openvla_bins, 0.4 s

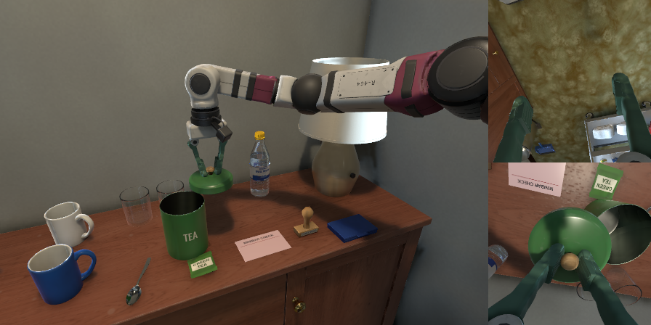R -83 16 691, 2 90 43, -95 16 -28, 16. L 46 391 19, 2 90 43, 37 39 -85, 100. Camera 506, -2 -90 -43

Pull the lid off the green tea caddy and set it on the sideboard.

139 126 135 128 128 128 0 128 128 128 128 128 128 255
